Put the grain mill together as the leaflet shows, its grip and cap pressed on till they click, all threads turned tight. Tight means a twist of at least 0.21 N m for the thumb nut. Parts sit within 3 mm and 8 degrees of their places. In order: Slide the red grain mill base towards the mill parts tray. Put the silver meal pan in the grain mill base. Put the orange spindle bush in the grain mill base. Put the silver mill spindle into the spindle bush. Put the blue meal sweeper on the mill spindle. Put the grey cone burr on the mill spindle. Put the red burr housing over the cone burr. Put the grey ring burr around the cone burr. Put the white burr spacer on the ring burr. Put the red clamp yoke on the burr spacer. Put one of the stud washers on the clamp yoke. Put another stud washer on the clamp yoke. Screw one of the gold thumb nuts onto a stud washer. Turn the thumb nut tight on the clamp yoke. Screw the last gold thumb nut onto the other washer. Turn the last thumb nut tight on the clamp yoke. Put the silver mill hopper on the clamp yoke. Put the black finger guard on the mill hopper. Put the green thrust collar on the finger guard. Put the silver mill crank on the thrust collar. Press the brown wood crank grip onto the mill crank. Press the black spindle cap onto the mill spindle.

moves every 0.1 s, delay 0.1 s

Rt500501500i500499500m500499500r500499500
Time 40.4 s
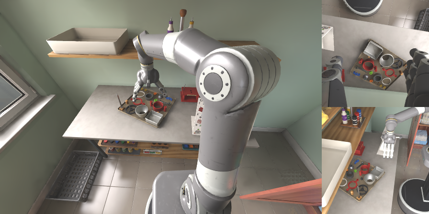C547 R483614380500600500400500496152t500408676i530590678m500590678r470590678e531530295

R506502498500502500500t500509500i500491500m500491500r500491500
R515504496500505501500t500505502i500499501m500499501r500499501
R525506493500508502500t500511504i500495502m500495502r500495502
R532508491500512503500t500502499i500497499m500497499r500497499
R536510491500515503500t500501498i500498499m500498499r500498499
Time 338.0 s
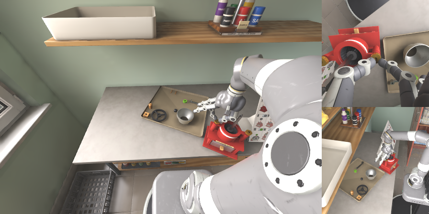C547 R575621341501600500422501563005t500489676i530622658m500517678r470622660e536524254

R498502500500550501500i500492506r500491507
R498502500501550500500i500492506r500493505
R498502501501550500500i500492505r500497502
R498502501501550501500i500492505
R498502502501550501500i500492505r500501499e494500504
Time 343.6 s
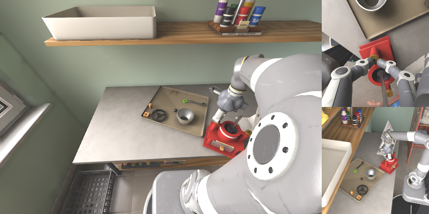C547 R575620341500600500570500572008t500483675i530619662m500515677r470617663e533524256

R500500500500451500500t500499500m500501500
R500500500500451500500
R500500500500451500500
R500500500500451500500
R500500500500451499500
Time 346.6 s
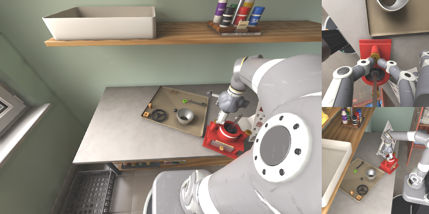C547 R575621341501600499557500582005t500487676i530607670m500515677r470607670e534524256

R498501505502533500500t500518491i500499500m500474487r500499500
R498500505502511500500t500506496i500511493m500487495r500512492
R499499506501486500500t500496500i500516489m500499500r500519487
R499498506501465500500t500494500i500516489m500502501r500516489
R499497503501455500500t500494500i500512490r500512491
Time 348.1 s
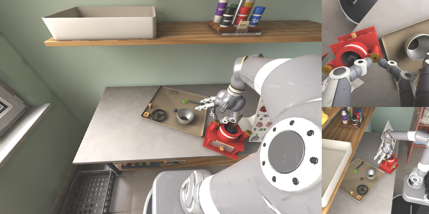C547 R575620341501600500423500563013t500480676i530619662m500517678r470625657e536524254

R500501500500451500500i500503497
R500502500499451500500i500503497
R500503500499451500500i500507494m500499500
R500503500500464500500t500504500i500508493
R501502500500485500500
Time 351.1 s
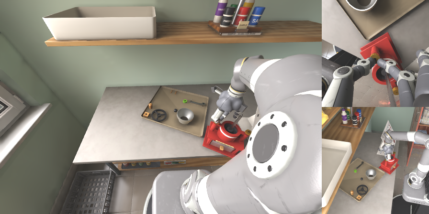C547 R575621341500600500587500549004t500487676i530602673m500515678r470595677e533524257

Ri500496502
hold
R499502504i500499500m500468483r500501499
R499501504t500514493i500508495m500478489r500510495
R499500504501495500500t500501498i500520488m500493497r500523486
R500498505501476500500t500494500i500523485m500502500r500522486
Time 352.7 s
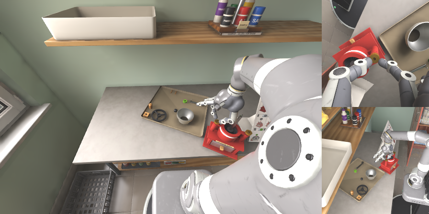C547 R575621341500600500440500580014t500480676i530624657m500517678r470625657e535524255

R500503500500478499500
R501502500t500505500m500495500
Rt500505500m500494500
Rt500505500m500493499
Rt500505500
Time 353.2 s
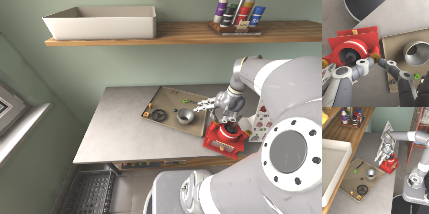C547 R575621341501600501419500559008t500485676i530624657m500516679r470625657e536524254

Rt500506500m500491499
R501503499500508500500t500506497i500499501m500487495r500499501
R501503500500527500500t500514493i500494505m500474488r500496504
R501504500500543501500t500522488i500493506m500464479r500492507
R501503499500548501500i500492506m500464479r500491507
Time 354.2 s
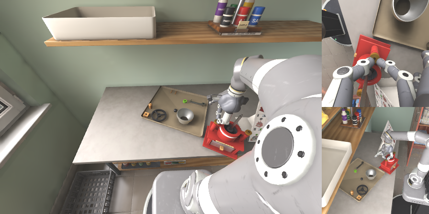C547 R575621341501600500525500597004t500486677i530610668m500513679r470609669e535524255

R498503502501547500500i500492505r500493504
R497503502501537500500i500492505r500493504
R497503503501526500500i500492504r500494503
R500500501500496500500
Ri500496502r500497501
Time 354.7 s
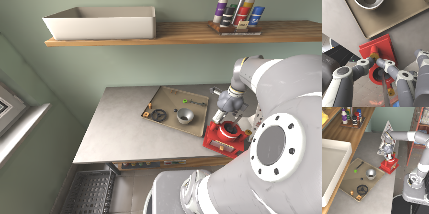C547 R575621341501600500577500564004t500486676i530598675m500513679r470600674e534524256

Ri500497501r500497501
Rr500496501
R500501501500500500500
Rm500466480r500499500
R498500501t500517491i500508496m500474486r500508497
R497500502501497501500t500505497i500517491m500491495r500516491
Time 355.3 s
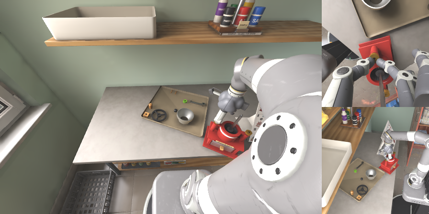C547 R576621341501600499570500571003t500486676i530594676m500512679r470595676e534524256

R497499502501483501500t500496499i500526484m500503499r500522487
R497498502500468501500t500495499i500518489m500505499r500520487
R498497501500462500500t500494500i500514489m500505500r500513490
R500499500500461500500t500496500i500508494r500509493
R500502500500461500500t500499500m500501500
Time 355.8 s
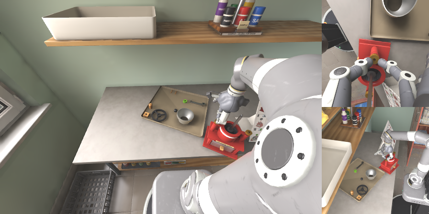C547 R575620341500600500529500596012t500481676i530620660m500517678r470621661e534524255

R500504500500464500500t500504500m500496500
R500503499500479500500m500495500
R500502499500493500500t500504500m500495500
Rt500504500m500495500
Rt500505500m500494499
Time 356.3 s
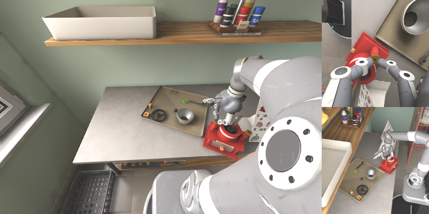C547 R575621341500600500486500599008t500483676i530625657m500515679r470624658e535524255

Rm500493499
Rt500502500m500493499
R500503499499504500500t500499500m500493499
R500504499499522500500t500505498i500499501m500491496
R501505499500540500500t500514494i500494505m500478489r500497503
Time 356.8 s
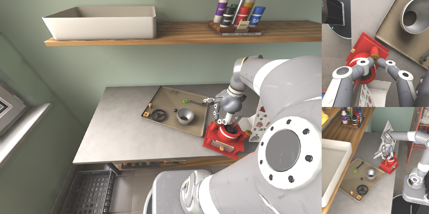C547 R575621341500600500493500600005t500485676i530625657m500513679r470624658e535524255

R501505499500547500500t500522489i500493506m500468482r500493506
R500505499500549501500t500524488i500493506m500465480r500491508
R499504499500546501500i500492506r500492507
R499504499499537500500i500492506r500491506
R499505499499526500500i500492506r500493505
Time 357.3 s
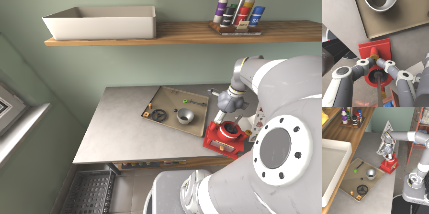C547 R575621341500600501569499573004t500485676i530615665m500513679r470615665e534524255

R500505499500514501500i500492505r500494504
Ri500492505r500492505
R500505498499502500500r500494503
Ri500493504r500496502
Rr500496502
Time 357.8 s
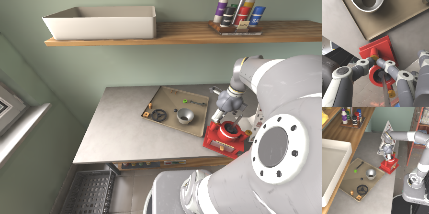C547 R575621341500600501579499561004t500485676i530605672m500513679r470604672e534524255

R500500500500500500500r500495503
hold
Ri500498501r500496502
hold
Rt500523488m500465480r500500499
Rt500517492i500506496m500474486r500508496
Rt500505497i500515491m500491495r500517490
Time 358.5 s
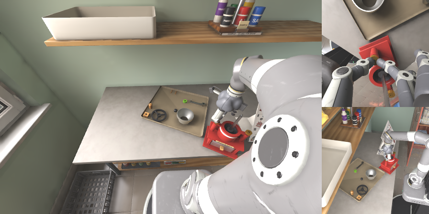C547 R575621341500600501579499562004t500485676i530599675m500513679r470597675e534524255

Rt500496500i500523484m500503499r500516490
Rt500495500i500519486m500505499r500515490
Rt500494500i500513490m500505500r500513490
Rt500494500r500510492
Rt500498500m500501500r500506495
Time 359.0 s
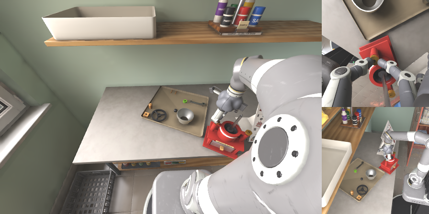C547 R575621341500600501579499561012t500482676i530622659m500517678r470619662e534524255

hold
Rt500501500
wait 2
R498494501499502500500
R494489504t500495500m500505500
R484493513t500487500m500513500
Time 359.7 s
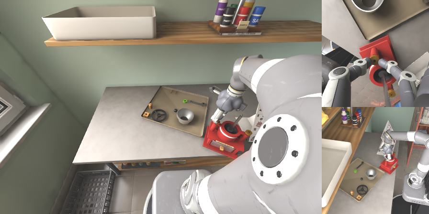C547 R574620342500600500580500560014t500480676i530625657m500517678r470625657e534524255

R474501523499499499500t500496500m500504500
R470512529t500491500m500509500
R471522531500499500500t500496500m500504500
R471527530501499500500t500488500m500512500
R471527529501499500500t500496500m500503500
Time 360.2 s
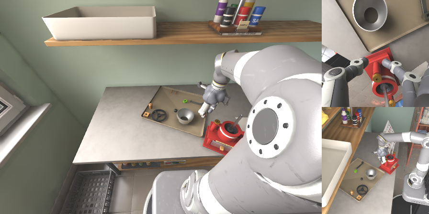C547 R561623354502600498580500560035t500470676i530625657m500528678r470625657e537524264

R473523524t500490500m500509500
R476519520502499501500t500496500m500503500
R477518519t500488500m500511500
R476518520t500483500m500517500
R481516517502500500500t500476500m500524500
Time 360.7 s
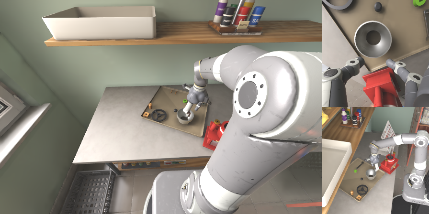C547 R547636367501600500579499562054t500460676i530625657m500538678r470625657e539525278

R487512512t500472500m500527500
R493506505m500520500
hold
hold
hold
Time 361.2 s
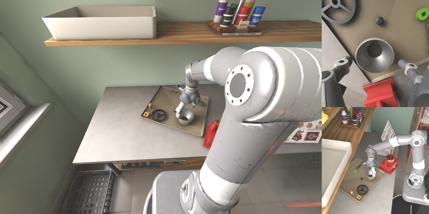C547 R540641373501600501579498562116t500430676i530625657m500569678r470625657e540527284

hold
R501506500
R502513499
R501516499
R500515500
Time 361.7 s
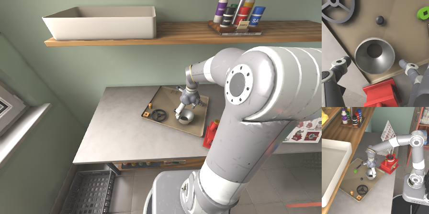C547 R541644373501600501579498562119t500428676i530625657m500570678r470625657e540527286

R500513500
R500510500
hold
R500501500
hold
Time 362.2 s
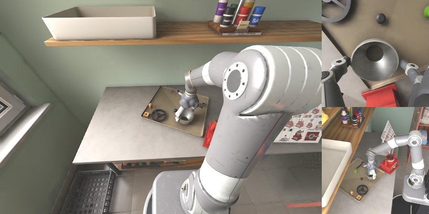C547 R541650373501600501579498562119t500428676i530625657m500570678r470625657e541528289

hold
Rt500505500m500497500
Rt500506500m500496500
hold
Rm500496500
Rt500497500m500496500
Rm500496500
Rm500496500
Rm500496500
Rt500503500m500498500
Rt500508500i500498502m500492500r500498502
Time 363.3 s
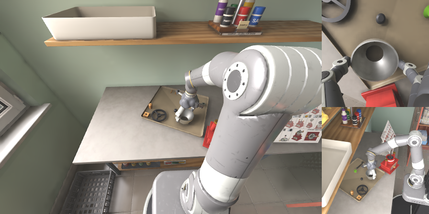C547 R541650373501600501579498562110t500429676i530625657m500563678r470625657e541528289

Rt500513500i500494505m500484500r500494505
Rt500516501i500492507m500478500r500490508
R500498500i500492507
R500492500t500516500i500492506m500476499r500492506
R501484500t500517500i500492506r500492505
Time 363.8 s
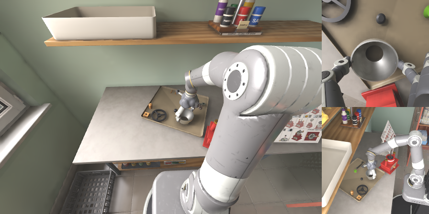C547 R541650372501600501579498562105t500433676i530617664m500561678r470615665e541528288

R507476500500501499500i500492505r500492505
R515470499t500516500i500492505m500477499r500492505
R522465496499501499500r500492505
R526461493499502499500i500493504r500492505
R527459490i500494503r500493504
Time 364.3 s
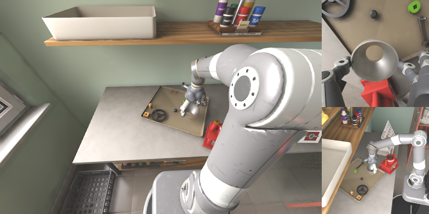C547 R548634371503600501580497560104t500433676i530606671m500561678r470604672e540526281

R526460488500501499500
R522466489i500496502
R517472490499501500500i500496502r500498501
R519469488
R522464484
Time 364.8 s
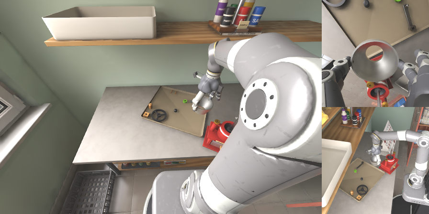C547 R561615365503600501581497559104t500434676i530598675m500561678r470598675e539524271

R524461480500501500500i500498501m500476499
R524461478
R524462477499501500500
R524463476
R525465474499501501500
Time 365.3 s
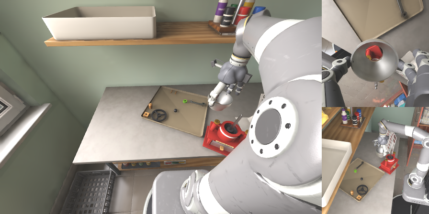C547 R574593353503600501582497557104t500433676i530596676m500561678r470597676e536524261

R526468471
R528473468
R528481467
R524503473
R518526481499501501500
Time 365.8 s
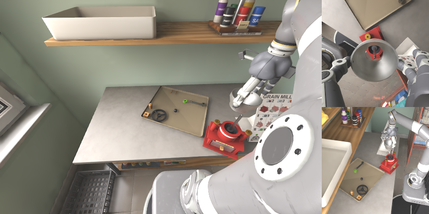C547 R588580337502600501582498557104t500433676i530596676m500561678r470597676e534524254

R509541490
R502547497
R499544500500500499500
R500538501
R500530500
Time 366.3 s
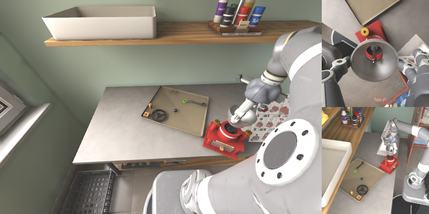C547 R592602333501600500583499556104t500433676i530596676m500561678r470597676e534524252

R500521499
R499510500
hold
R500499500
hold
